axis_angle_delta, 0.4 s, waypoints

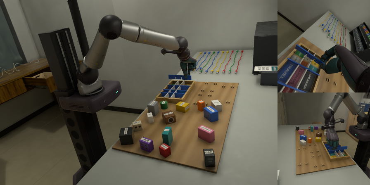R 506 306 869, -1 0 -100, 0 100 0, 0, tips 15 39 124, 23 54 125, 7 53 125, -10 41 57, -21 39 56. Base. Camera 861 -785 1300, -49 77 -40, 87 47 -17

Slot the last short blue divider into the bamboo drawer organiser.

position: 0.0 0.0 -0.4; rotation: 0.52 -0.68 0.51 2.1; gripper: 0.0; thumb: 0.2 1.5 -0.6; index: -0.1 -0.7 -0.3; middle: -0.1 -0.8 -0.4; ring: 0.0 0.0 0.0; little: 0.1 0.0 0.0
